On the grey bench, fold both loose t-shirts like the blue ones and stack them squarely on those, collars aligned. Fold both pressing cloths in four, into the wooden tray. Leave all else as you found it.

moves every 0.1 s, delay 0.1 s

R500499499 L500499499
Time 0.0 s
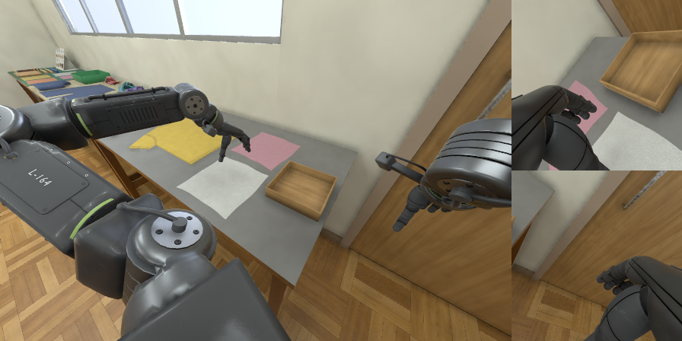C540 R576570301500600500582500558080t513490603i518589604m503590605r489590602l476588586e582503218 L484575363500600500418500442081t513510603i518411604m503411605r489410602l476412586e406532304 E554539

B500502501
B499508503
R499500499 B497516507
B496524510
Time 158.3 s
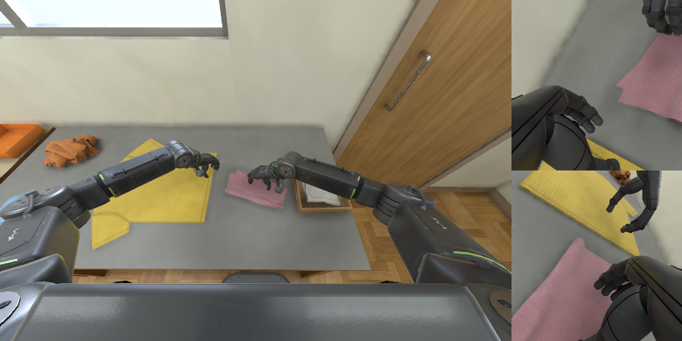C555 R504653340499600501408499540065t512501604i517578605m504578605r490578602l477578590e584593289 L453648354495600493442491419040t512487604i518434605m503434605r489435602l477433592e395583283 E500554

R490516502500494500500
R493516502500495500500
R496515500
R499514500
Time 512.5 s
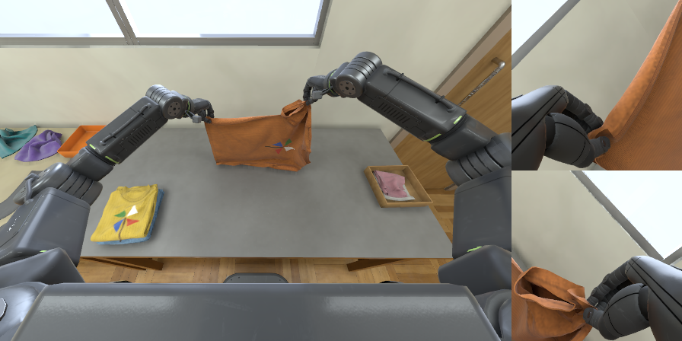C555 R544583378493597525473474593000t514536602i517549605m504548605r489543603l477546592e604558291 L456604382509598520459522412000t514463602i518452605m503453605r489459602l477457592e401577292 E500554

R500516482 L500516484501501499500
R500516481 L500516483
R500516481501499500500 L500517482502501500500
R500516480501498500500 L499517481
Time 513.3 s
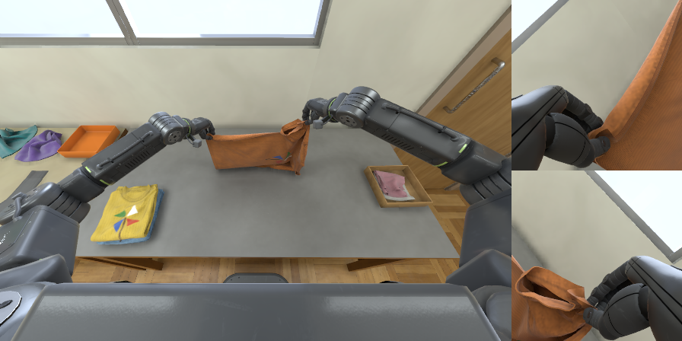C555 R544594367491596527470472591000t514536602i517549605m504548605r489543603l477546592e610564283 L456616371511597523457526413000t514463602i518452605m503453605r489459602l477457592e395582283 E500554

R500517478 L500517478501501499500
R500516477501498500500 L500517478502501499500
R500516477501498500500 L499516478
R500517477 L499517477501501500500
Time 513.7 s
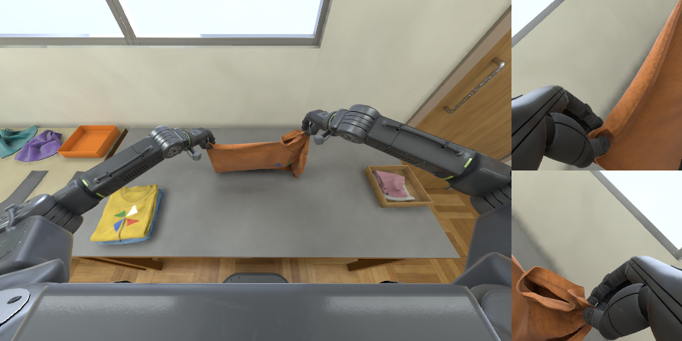C555 R544600360490596528468471590000t514536602i517549605m504548605r489543603l477546592e613565278 L456622365513596524457527414000t514463602i518452605m503453605r489459602l477457592e392584278 E500554

R500517478500498500500 L500517477501502499500
R500517478501498501500 L500517477
R500517478 L500517478502502499500
R500518478501498500500 L500517478
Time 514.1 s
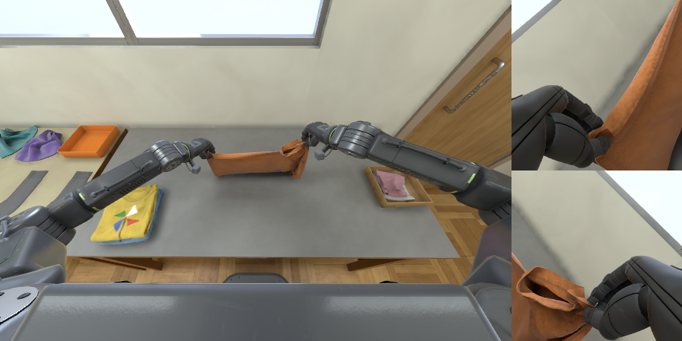C555 R544605353489595529467469589000t514536602i517549605m504548605r489543603l477546592e616567274 L456627358514596525456529415000t514463602i518452605m503453605r489459602l477457592e389586272 E500554

R500518478501498500500 L500517478
R500518479500497500500 L500517478501501499500
R500518479 L500517479501501499500
R501518479500498500500 L500518479
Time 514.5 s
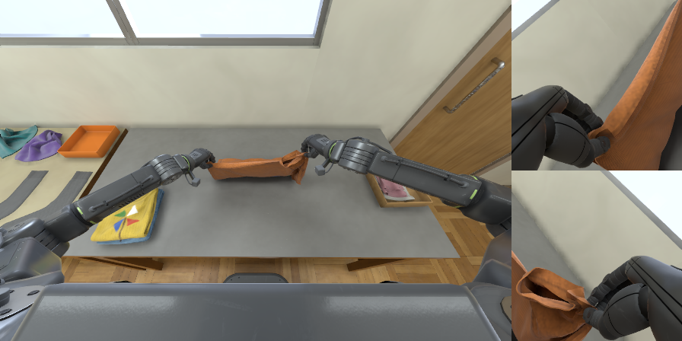C555 R544612346489595529465469588000t514536602i517549605m504548605r489543603l477546592e618569269 L456633351515595527455531416000t514463602i518452605m503453605r489459602l477457592e387589267 E500554

R500517479501498500500 L500518479
R500517479501497500500 L500518479500501500500
R500517479 L500517479
R500517479500497501500 L500517479501501500500
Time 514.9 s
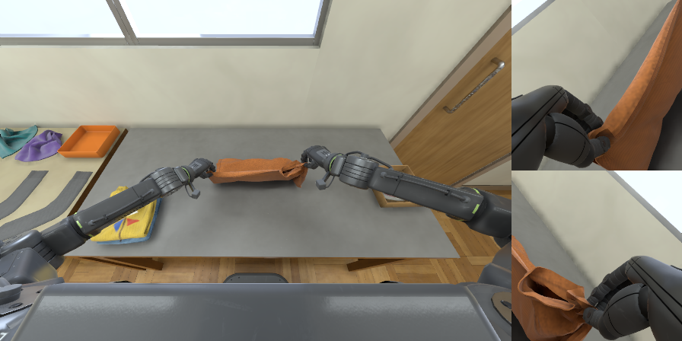C555 R544618339488595530462468587000t514536602i517549605m504548605r489543603l477546592e620571264 L456640344515595527454531417000t514463602i518452605m503453605r489459602l477457592e386591260 E500554

R500517480 L500517480
R500517480500498501500 L500517480
R500517480500498500500 L500517481
R500517480501498500500 L500517480500501499500
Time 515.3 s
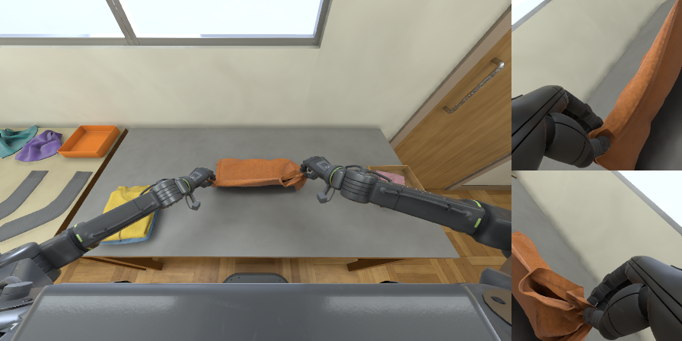C555 R544624333486595529460468586000t514536602i517549605m504548605r489543603l477546592e621573260 L456646338515595528454532417000t514463602i518452605m503453605r489459602l477457592e386594255 E500554

R500516480501497500500 L500516481
R500516481 L500516481
R500516481500498500500 L500516481
R500516481500498500500 L500515482501500500500
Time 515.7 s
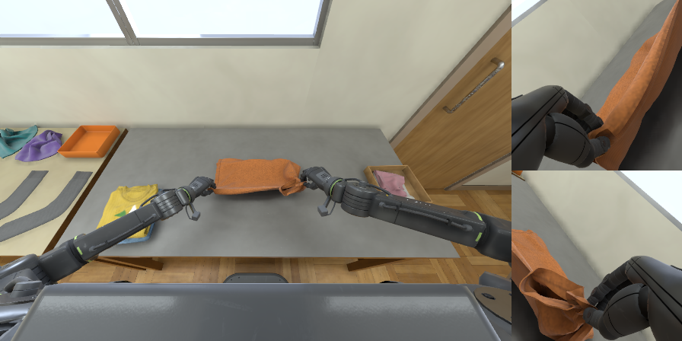C555 R543629327486594530458467585000t514536602i517549605m504548605r489543603l477546592e621574257 L456651332517595528453533418000t514463602i518452605m503453605r489459602l477457592e386595251 E500554

R500515482500498500500 L499515482
R500515482500498500500 L499515482501501500500
R500515483500498500500e501501495 L500515483
R500515483501498500500 L500514483
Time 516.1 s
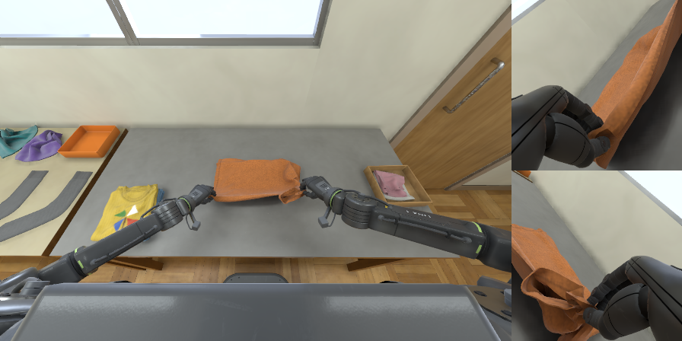C554 R543634322485594530456467584000t514536602i517549605m504548605r489543603l477546592e622575254 L456656327517594529453533418000t514463602i518452606m503453605r489459602l477457592e387598246 E500554

R501514484501498500500 L500513484
R501514484500498501500 L500513484
R500513485500498501500 L500513484
R500513485 L500513485
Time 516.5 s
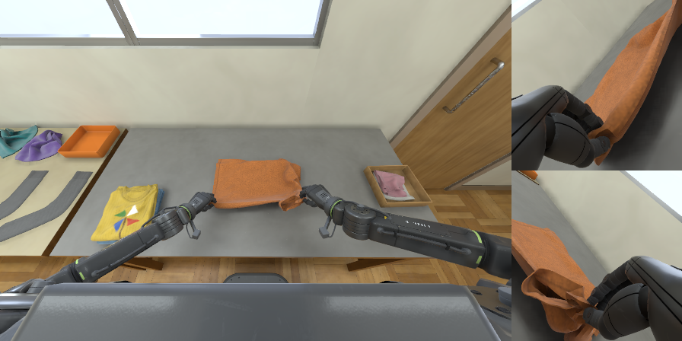C554 R543640316483594530454466582000t514536602i517549605m504548605r489543603l477546592e622576251 L456661321517594529452534419000t514463602i518452606m503453605r489459602l477457592e388600240 E500554

R500513486500498500500 L500512485
R500512487 L499511486501501499500
R500512488 L499510487
R500511488500499500500 L500511487500500500500
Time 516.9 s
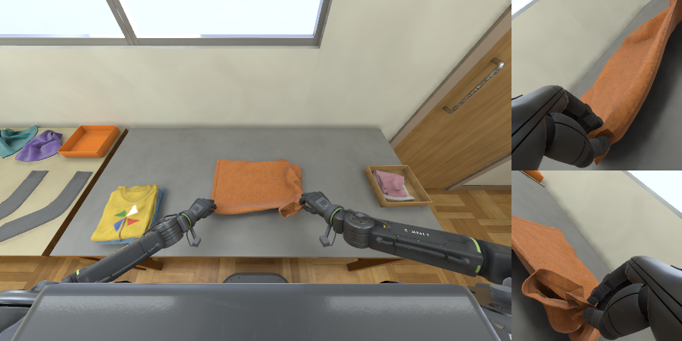C554 R543644313483594530453466581000t514536602i517549605m504548605r489543603l477546592e622577250 L456664317518594529452534419000t514463602i518452606m503453605r489459602l477457592e389601236 E500554

R500511488 L500510488499500501500
R500510489500499500500 L500509488
R500510490 L500508489499500501500
R500509491500499500500 L500508490499500501500
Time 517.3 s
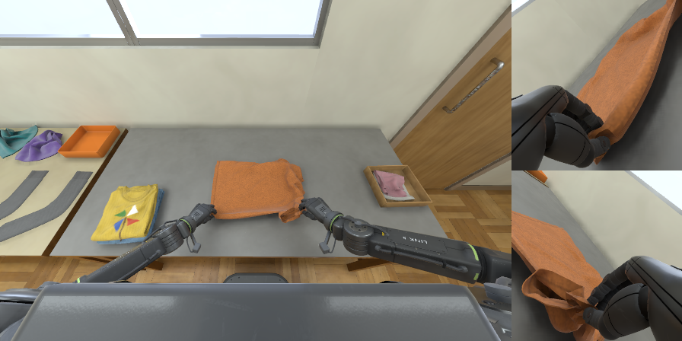C554 R543647309483594530452466581000t514536602i517549605m504548605r489543603l477546592e622579248 L455668314517594529452533419000t514463602i518452606m503453605r489459602l477457592e391603233 E500554

R500509491 L500507491
R500508491500499500500 L500507491499500501500
R500507492 L500506492
L500504494499500500500
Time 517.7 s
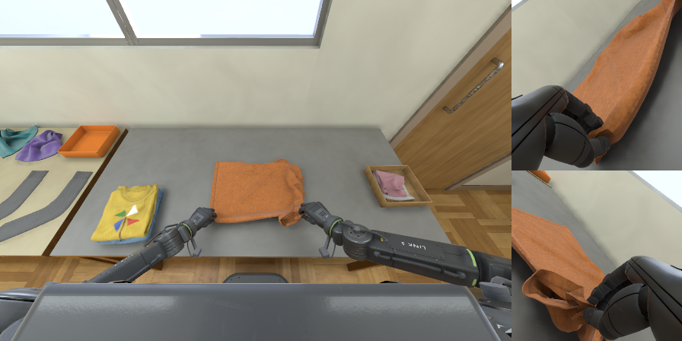C554 R543651306482594529452466580000t514536602i517549605m504548605r489543603l477546592e621580246 L455671311516595528452532419000t514463602i518452606m503453605r489459602l477457592e392604230 E500554

hold
hold
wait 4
L500499500
R500499502 L500499502 B498500500
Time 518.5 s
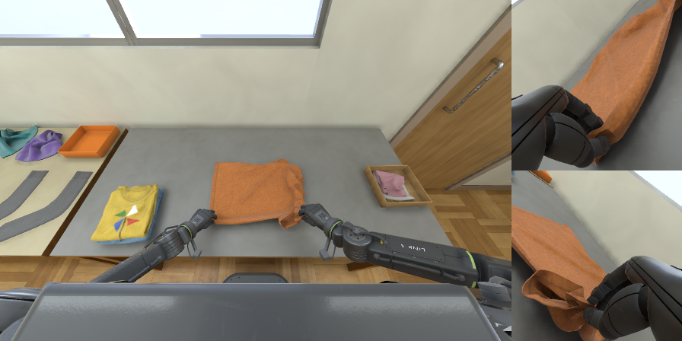C554 R543651306482594529451466580000t514536602i517549605m504548605r489543603l477546592e621580246 L455671310516595527452531418000t514463602i518452606m503453605r489459602l477457592e392604230 E500554

R500499505 L500500505 B495500500
R500499508 L500500507 B492500500
R500499510 L500499510 B490500500
R500500512 L500499513 B488500500
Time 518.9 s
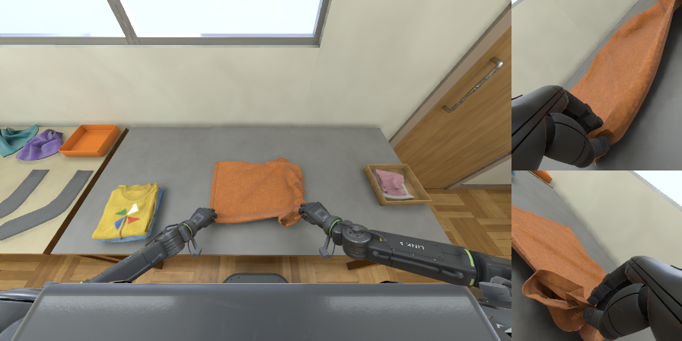C555 R543651308482594529451466580000t514536602i517549605m504548605r489543603l477546592e621581247 L456671312516595527452531418000t514463602i518452606m503453605r489459602l477457592e392604232 E500554

R500500515 L500499516 B486500500
R500499517 L500499518 B485500500
R500499518 L500499518 B485500500
R500499518 L500499518 B485500500
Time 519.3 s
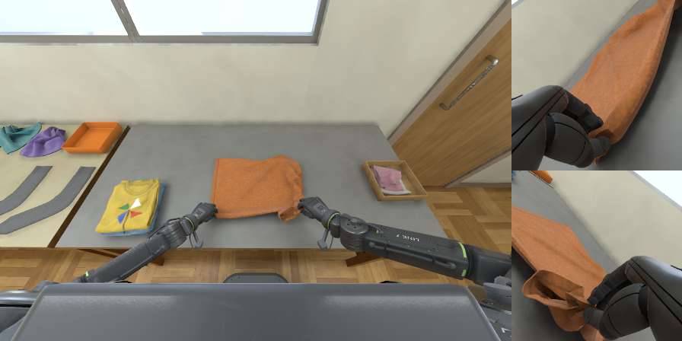C554 R543651313482594529451466580000t514536602i517549605m504548605r489543603l477546592e620581250 L456671317516595527452531418000t514463602i518452606m503453605r489459602l477457592e392604237 E500554

R500499518 L500500518 B485500500
R501499518 L500499518 B486500500
R500499516 L500499516 B487500500
R500500514 L500499514 B489500500
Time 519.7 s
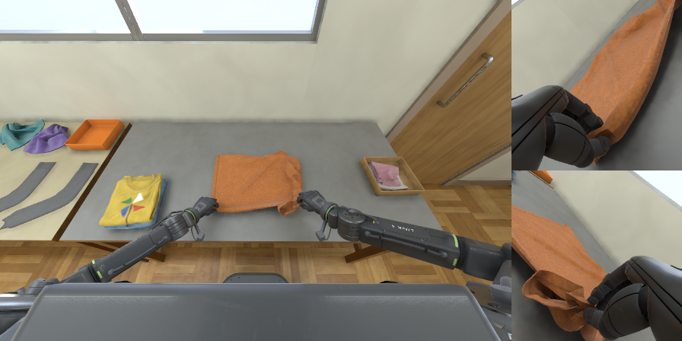C554 R544651320482594529451466580000t514536602i517549605m504548605r489543603l477546592e619583253 L456671324516595527452531418000t514463602i518452606m503453605r489459602l477457592e393605243 E500554

R500500511 L500500511 B491500500
R500499508 L500499509 B494500500
R500499505 B496500500
hold
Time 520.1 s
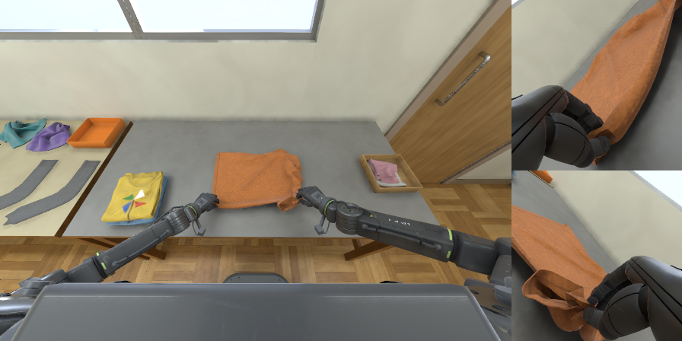C554 R544651323482594529451466580000t514536602i517549605m504548605r489543603l477546592e618583255 L456671328516595527452531418000t514463602i518452606m503453605r489459602l477457592e393605246 E500554

hold
hold
hold
hold
R500501496500499500500
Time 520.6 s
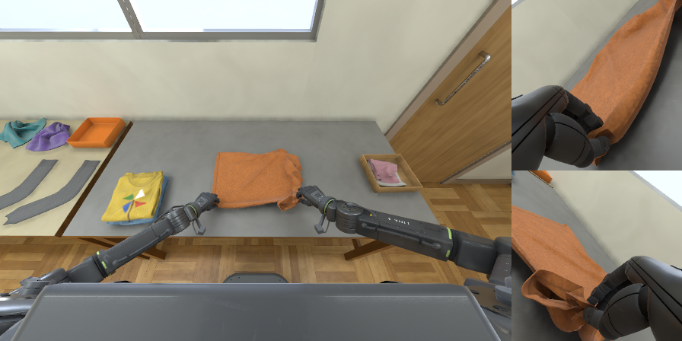C555 R544651323482594529451466580000t514536602i517549605m504548605r489543603l477546592e618583255 L456671328516595527452531418000t514463602i518452606m503453605r489459602l477457592e393605246 E500554

R501504493501498500500
R501506490501497500500 L500500498
R501508488501497501500
R502510487501496501500 L499500498
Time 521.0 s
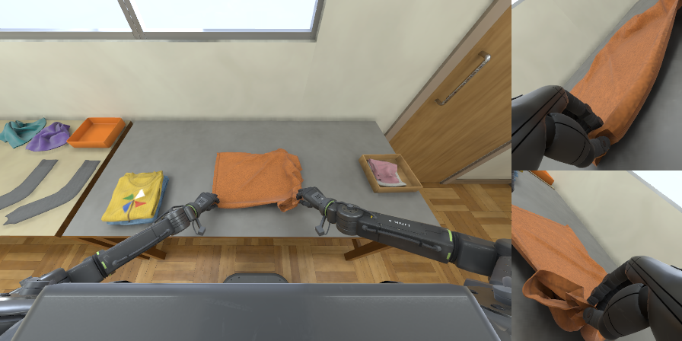C555 R544653321481594530450465579000t514536602i517549605m504548605r489543603l477546592e618584253 L456671327516595527452531418000t514463602i518452606m503453605r489459602l477457592e393605246 E500554

R502512485501495501500 L499500498
R502513484501495501500 L499501498
R502514484502495501500 L499501498
R502515484502495501500 L499501497
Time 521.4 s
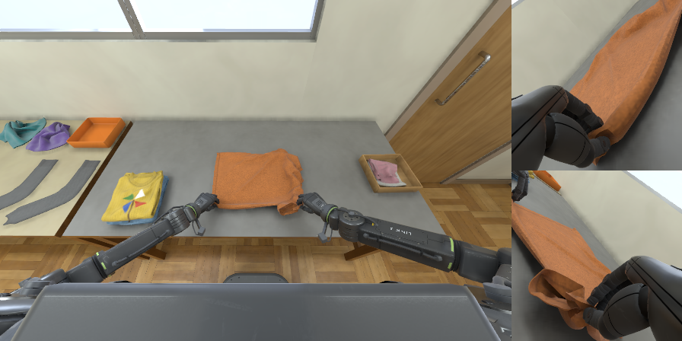C554 R544656317479593530446463576000t514536602i517549605m504548605r489543603l477546592e618586249 L456671327516595527452531418000t514463602i518452606m503453605r489459602l477457592e393605245 E500554

R502516484502495501500
R501516485501496501500 L499500497
R502516486501497501500
R501516487501497501500 L499500498
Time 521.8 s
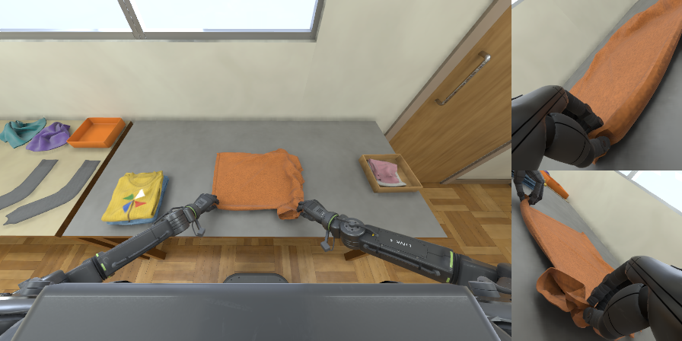C554 R545661313476592530443462572000t515536602i517549605m504548605r489543603l477546592e617589244 L456672327516595527452531418000t514463602i518452606m503453605r489459602l477457592e393605245 E500554

R502516488 L500501498
R501515489501497501500 L499501498
R502515490501498500500
R501513491501498500500 L499500498
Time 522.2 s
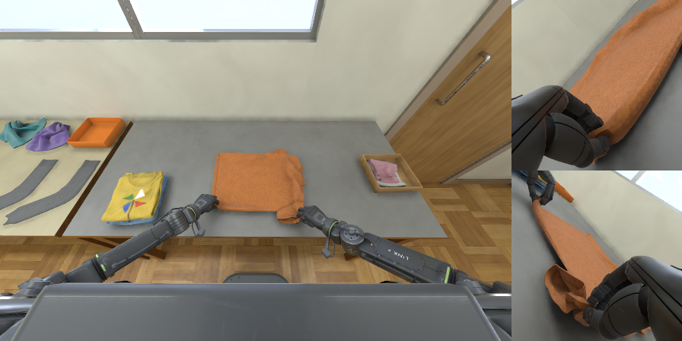C554 R545666309474592530441460570000t515536602i517549605m504548605r489543603l477546592e614594237 L455672326516595527452531418000t514463602i518452606m503453605r489459602l477457592e393605245 E500554

R502511493501499500500
R501507495 L500500498
hold
hold
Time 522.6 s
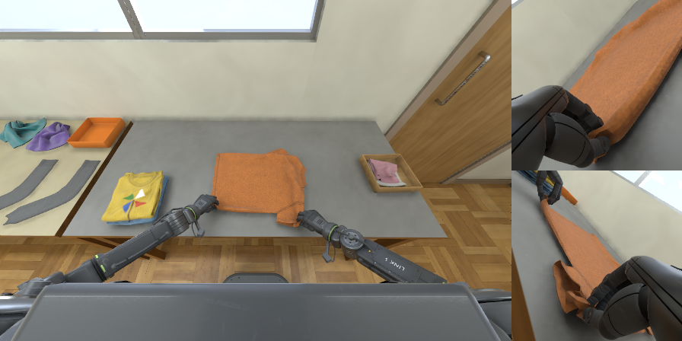C554 R546671307473591531440459569000t515536602i517549605m504548605r489543603l477546592e609600229 L455672326516595527452531418000t514463602i518452606m503453605r489459602l477457592e393605244 E500554

hold
hold
hold
R493498500498498499500t500509496r500501500
R497499498495499496500t499502500i500496499m500500499r500504500l500504500e522473547
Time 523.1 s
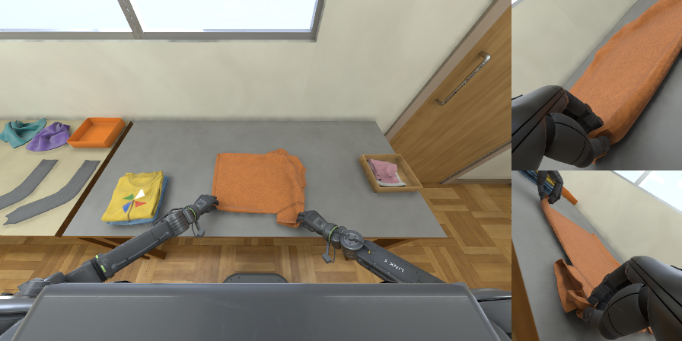C554 R545671307473591531440459569000t515536602i517549605m504548605r489543603l477546592e610599230 L455672326516595527452531418000t514463602i518452606m503453605r489459602l477457592e393605244 E500554

R501500497493500494500t498492502i501502500m499504501r500509500l500505500
R509502496491501492500t498491502i501503500r500507500l499508500
R509501495491501492500t498487502i501507500m500507501r500508500l500506500
R507501495491500491500t499494501i500503500m500502500r500503500
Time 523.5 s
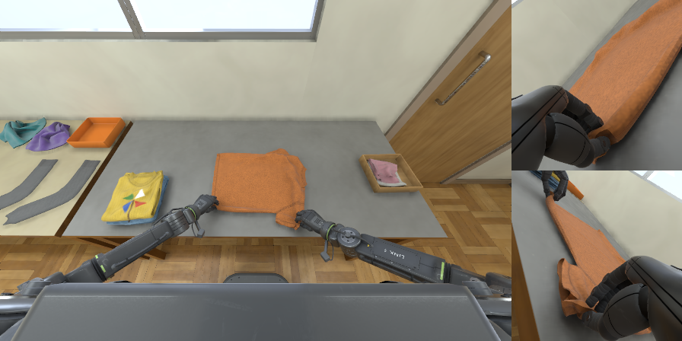C555 R545671306479595524437468571009t513529604i518551605m503551605r489551602l476552592e616589246 L455672326516595527452531418000t514463602i518452606m503453605r489459602l477457592e393605244 E500554

R505501495491500491500t500493500i500505500m500505500r500506500l501507500
R503501496491500492500t500498500i500502500m500502500r500502500l500504500
R503500497491500492500t500495500i500505500m500505500r500506500l500506500
R502500497492500492500t500498500i500502500m500502500r500502500l500502500
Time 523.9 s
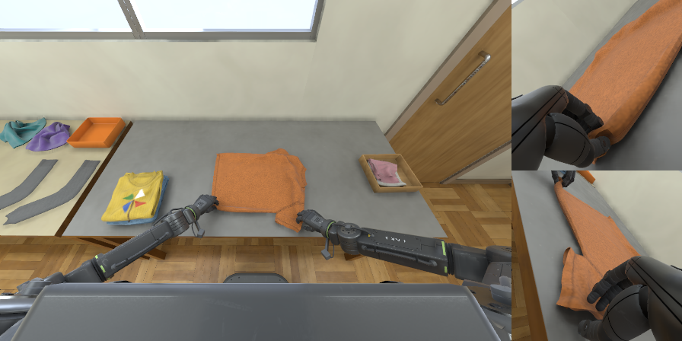C554 R547671305487598515436480574021t512522604i518556605m503556605r489556602l477558592e618585254 L455672326516595527452531418000t514463602i518452606m503453605r489459602l477457592e393605244 E500554

R502499497492500492500t500495500i500505500m500505500r500505500l500505500
R502499496492499493500
R503499493494499495500
R505500491
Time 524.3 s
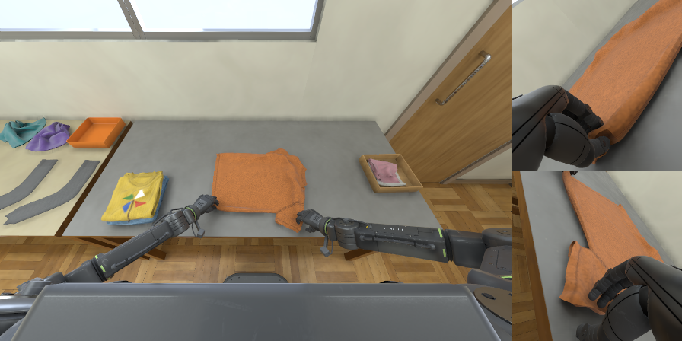C554 R548671304495600506434492575030t512518605i518560605m503560605r489561602l477563592e617581260 L455672326516595527452531418000t514463602i518452606m503453605r489459602l477457592e393605244 E500554

R506500489
R506498489i500501500m500501500r500501500l500501500e503494497
R504493492e504492498
R502487496t501498500i500501500m500502500r500502500l500502500
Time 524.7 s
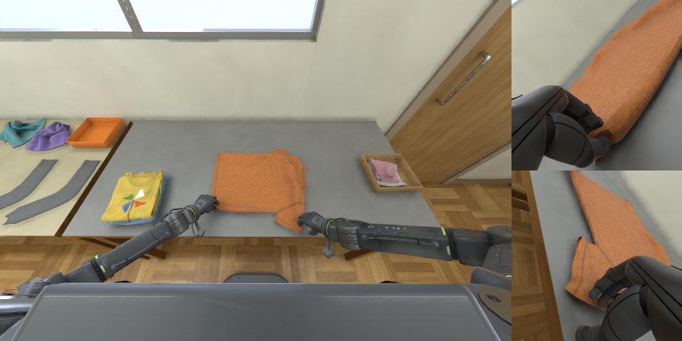C554 R550671300498600503434496575032t512517605i518562605m503562605r489562603l477564592e618578260 L455672326516595527452531418000t514463602i518452606m503453605r489459602l477457592e393605244 E500554

R500481499m500501500
R500477499t500498500i500502500m500502500r500502500l500502500
R500478499
R500481499500499500500t500499500
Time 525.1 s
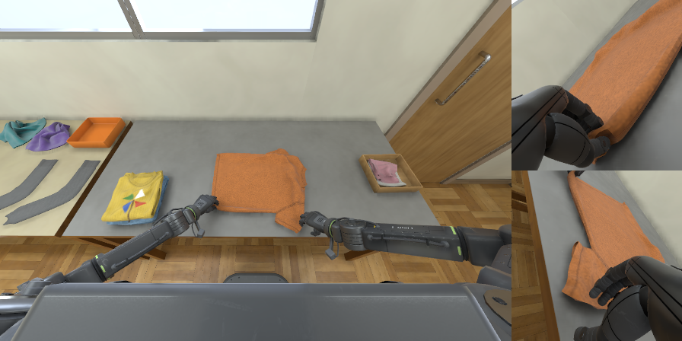C555 R550666300498600503434496575035t513515605i518563605m503563605r489564603l477566592e620575259 L455672326516595527452531418000t514463602i518452606m503453605r489459602l477457592e393605244 E500554

R501486502500496500500
R502490507500493500500
R505492514500490501500
R507494520500489501500t500499500
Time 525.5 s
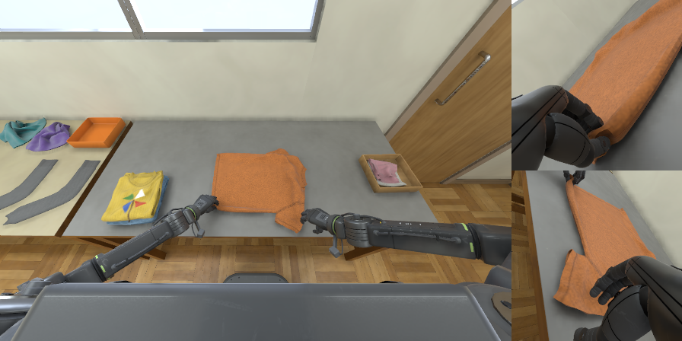C554 R550661301498600503431496572037t513515605i518564605m503564605r489565602l477566592e621571260 L455672326516595527452531418000t514463602i518452606m503453605r489459602l477457592e393605244 E500554

R508494528500488501500
R510495534501488501500
R512495541501488501500
R513495545501488501500i500501500m500501500r500501500l500501500
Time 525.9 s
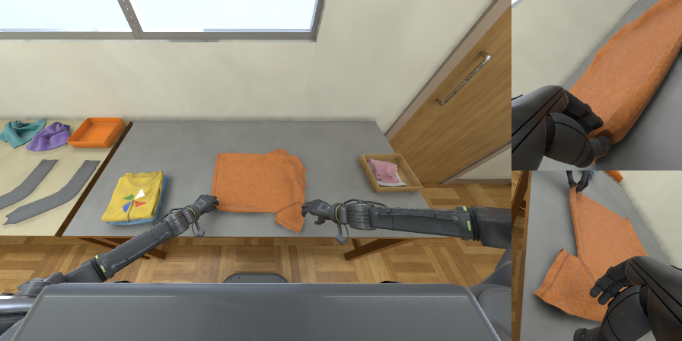C554 R553659310496600503421495561038t513514605i518564605m503564605r489565602l477566592e619564269 L455672326516595527452531418000t514463602i518452606m503453605r489459602l477457592e393605244 E500554

R513495548501488500500
R513495550501488500500e468473549
R512496549501488500500e468483542
R509497545501488500500e471493533
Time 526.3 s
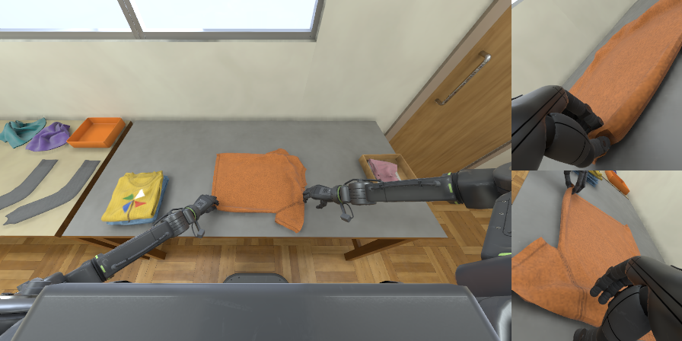C555 R558658326494600503413493550039t513514605i518565605m503565606r489565602l476567592e610555285 L455672326516595527452531418000t514463602i518452606m503453605r489459602l477457592e393605244 E500554

R506498540500489499500e473499527
R503499536500490499500e476507522
R501504532500491499500e477512518
R500509529500493499500e478518515
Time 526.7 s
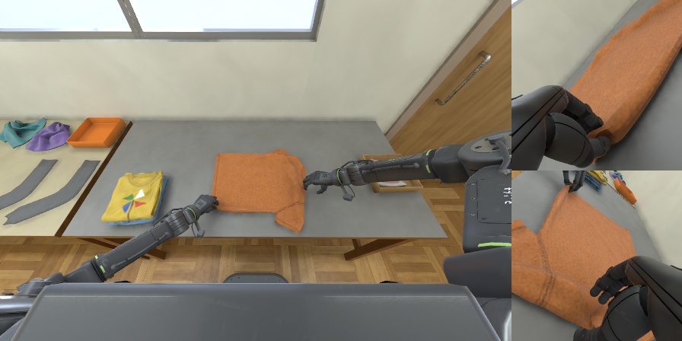C555 R560658340493600502408493538039t513514605i518565605m503565606r489565602l476567592e602557293 L455672325516595527452531418000t514463602i518452606m503453605r489459602l477457592e393605244 E500554

R499512526500494499500e479524513
R499515524501494499500e479527510
R498516521501494499500e479529508
R499516519501495499500e479530506
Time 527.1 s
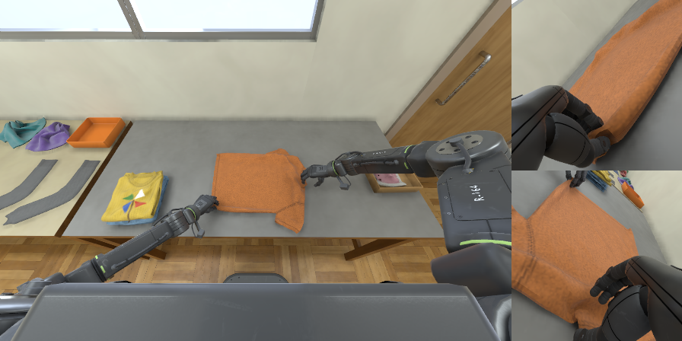C555 R560662349494600501405494531039t513514605i518565605m503565606r489565602l476567592e595565297 L455672325516595527452531418000t514463602i518452606m503453605r489459602l477457592e393605244 E500554

R498514516500496499500e480528504
R498512513500497499500
R499508508
hold
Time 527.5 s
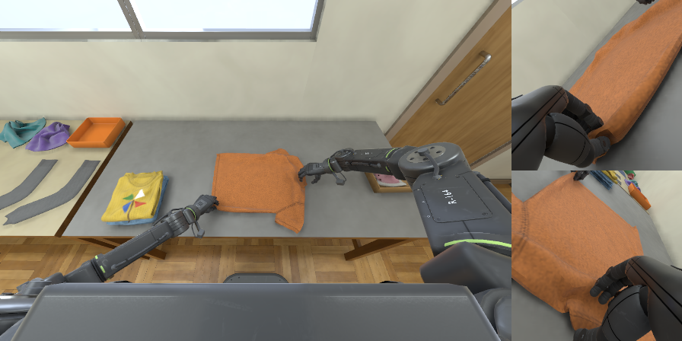C555 R559666354495600501404495526039t513514605i518565605m503565606r489565602l476567592e590571298 L455672325516595527452531418000t514463602i518452606m503453605r489459602l477457592e393605244 E500554

hold
hold
hold
L500499499
R500498499e501501500 Le498500503
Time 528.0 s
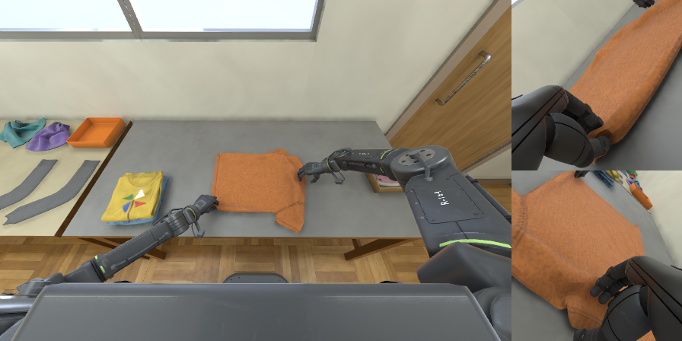C555 R559667355495600501403495526039t513514605i518565605m503565606r489565602l476567592e588573299 L455672325516595527452531418000t514463602i518452606m503453605r489459602l477457592e393605244 E500554

Re504501500 Le496503503
Re506501500 Le493506503
Re508501501 L500498499e491509503
Re509502501 Le490510503
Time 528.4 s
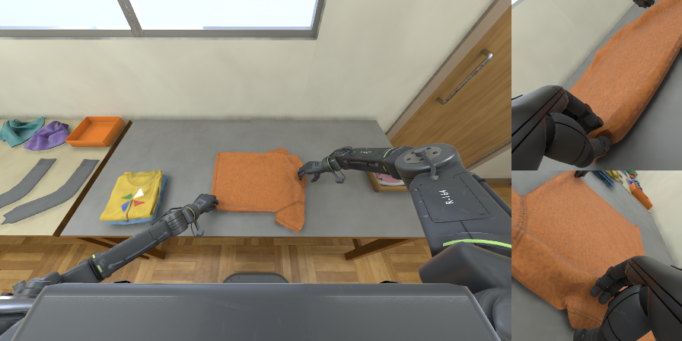C555 R559665355495600501403495526039t513514605i518565605m503565606r489565602l476567592e590571299 L455670325516595527452531418000t514463602i518452606m503453605r489459602l477457592e392603244 E500554

Re509503500 Le489512504
Re509503500 Le489513504
Re509504499 Le489513504
Re508505499 Le490513505
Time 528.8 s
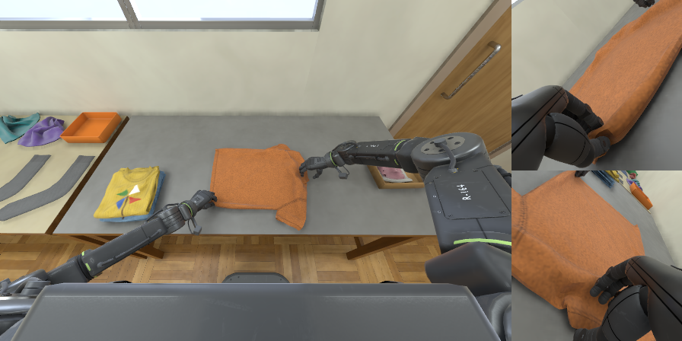C555 R559657355496600501403495526039t513514605i518565605m503565606r489565602l476567592e593563298 L455661325516595527452531418000t514463602i518452606m503453605r489459602l477457592e389599245 E500554

Re506505499 L500500499e491512505
R500500498e505505499 Le493511504
Re503505499 Le494509504
R500500499 L500500499
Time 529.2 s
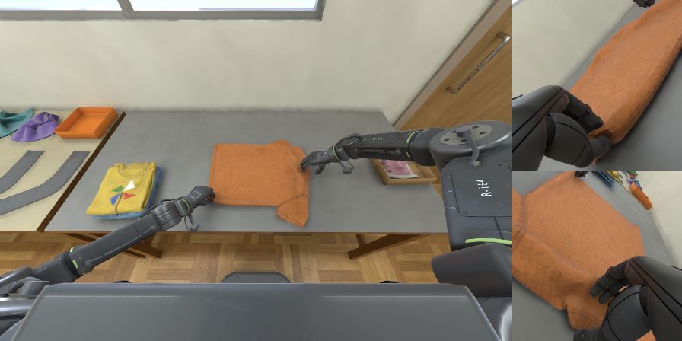C555 R559648355495600502403495526039t513514605i518565605m503565606r489565602l476567592e596556298 L455653325516595527452531418000t514463602i518452605m503453605r489459602l477457592e385595246 E500554

Re501504500 Le498505503
hold
hold
hold
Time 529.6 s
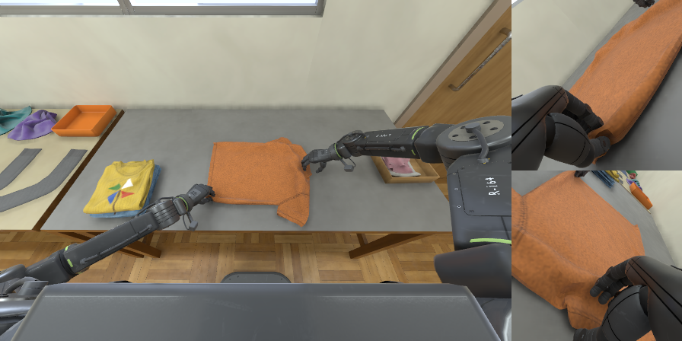C555 R559646355495600501403495526039t513514605i518565605m503565606r489565602l476567592e597554297 L455651325516595527452531418000t514463602i518452606m503453605r489459602l477457592e384594246 E500554

hold
R500502499
R499505499
R499508499
R499510499e499513499
R499511499501499501500e499516499
